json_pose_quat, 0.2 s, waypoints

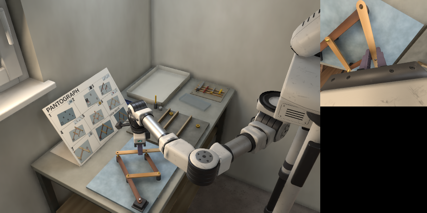R 713 182 72, 0 0 -100, 58 -82 0, 17. Camera 227 890 928, 39 -71 -59, -87 -48 1
{"arm": {"position": [0.713, 0.182, 0.072], "rotation": [0.002, -0.953, -0.303, 0.000], "gripper": 0.017}}

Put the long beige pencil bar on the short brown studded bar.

{"arm": {"position": [0.714, 0.181, 0.068], "gripper": 0.009}}
